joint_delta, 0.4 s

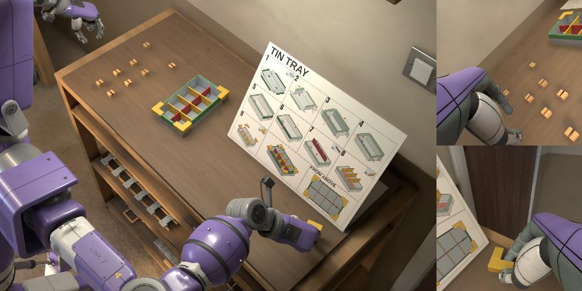R joints 109 93 -83 104 -133 57 -68, 519 -550 71, 51 14 -85, 26 -96 0, 3, tips 15 34 125, 16 60 125, 6 43 71, -10 40 63. L joints 125 79 -76 118 84 -69 23, 496 291 148, 0 -1 -100, -95 31 0, 14, tips 15 -26 124, 15 -68 126, 6 -43 74, -10 -40 66. Torso joints 327. Base. Camera -17 -835 1184, 40 44 -80, 73 -68 -1

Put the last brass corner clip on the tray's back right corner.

R517438558596482673579497t501508498i501492498m500500495r500501495 Lt500500500i500500500m500500499r500500500 B500500500
